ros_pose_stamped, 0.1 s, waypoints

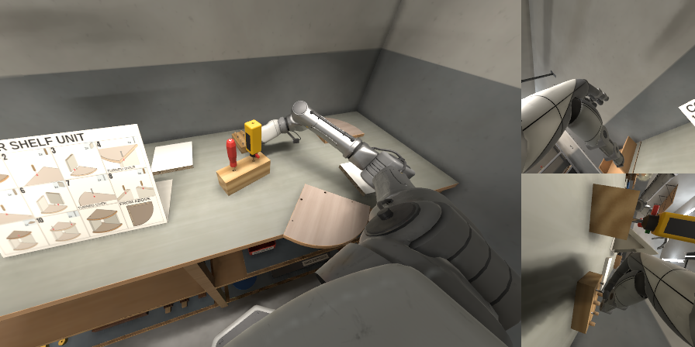R 704 -360 60, 84 30 -45, -32 95 3, 0, tips 19 44 123, 19 57 124, 7 47 72, -11 45 64. L 643 496 391, 69 32 -65, -68 -2 -73, 104, tips 9 10 133, 25 -112 135, 7 -113 135, -11 -113 131. Base. Head -33 45. Camera 123 -44 514, 59 -38 -71, -54 -84 0
right_pose: {position: {x: 0.7041, y: -0.3596, z: 0.0600}, orientation: {x: -0.131, y: 0.840, z: 0.101, w: 0.517}}
right_gripper: {position: 0.0000}
right_thumb: {thumb_x: 0.0185, thumb_y: 0.0442, thumb_z: 0.1228}
right_index: {index_x: 0.0194, index_y: 0.0570, index_z: 0.1240}
right_middle: {middle_x: 0.0066, middle_y: 0.0472, middle_z: 0.0724}
right_ring: {ring_x: -0.0108, ring_y: 0.0451, ring_z: 0.0641}
left_pose: {position: {x: 0.6428, y: 0.4959, z: 0.3914}, orientation: {x: -0.694, y: 0.587, z: -0.173, w: 0.380}}
left_gripper: {position: 0.1037}
left_thumb: {thumb_x: 0.0088, thumb_y: 0.0099, thumb_z: 0.1331}
left_index: {index_x: 0.0249, index_y: -0.1124, index_z: 0.1349}
left_middle: {middle_x: 0.0065, middle_y: -0.1126, middle_z: 0.1353}
left_ring: {ring_x: -0.0114, ring_y: -0.1132, ring_z: 0.1313}
base: {forward: 0.0000, left: 0.0000, turn_left: 0.000}
head: {pan: -0.572, tilt: 0.793}

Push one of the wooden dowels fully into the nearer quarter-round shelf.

right_pose: {position: {x: 0.7044, y: -0.3592, z: 0.0613}, orientation: {x: -0.129, y: 0.841, z: 0.099, w: 0.516}}
right_gripper: {position: 0.0008}
right_thumb: {thumb_x: 0.0195, thumb_y: 0.0481, thumb_z: 0.1210}
right_index: {index_x: 0.0200, index_y: 0.0536, index_z: 0.1223}
right_middle: {middle_x: 0.0074, middle_y: 0.0475, middle_z: 0.0721}
right_ring: {ring_x: -0.0108, ring_y: 0.0451, ring_z: 0.0632}
left_pose: {position: {x: 0.6427, y: 0.4959, z: 0.3914}, orientation: {x: -0.694, y: 0.584, z: -0.175, w: 0.382}}
left_middle: {middle_x: 0.0065, middle_y: -0.1125, middle_z: 0.1353}
base: {forward: 0.0000, left: 0.0000, turn_left: -0.001}
head: {pan: -0.564, tilt: 0.791}
